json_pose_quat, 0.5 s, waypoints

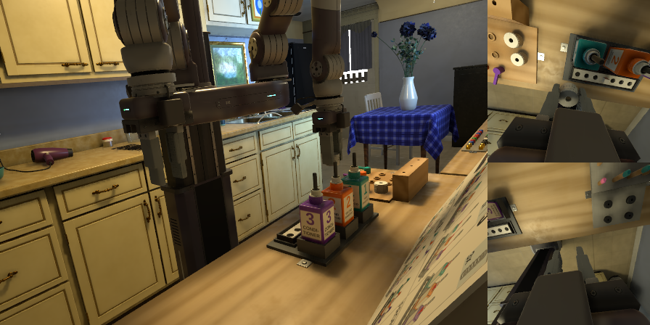R 285 -374 228, -1 1 -100, 1 -100 -1, 30. L 319 86 147, 1 1 -100, 2 -100 -1, 36. Base. Camera 715 -634 347, -69 69 -23, 72 68 -11
{"right": {"position": [0.285, -0.374, 0.228], "rotation": [0.003, -1.000, -0.007, 0.004], "gripper": 0.030}, "left": {"position": [0.319, 0.086, 0.147], "rotation": [0.003, -1.000, -0.009, -0.004], "gripper": 0.036}, "base": [0.000, 0.000, 0.000]}

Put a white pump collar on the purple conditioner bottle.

{"left": {"position": [0.377, -0.083, 0.217], "rotation": [0.001, -1.000, -0.008, -0.004], "gripper": 0.032}}
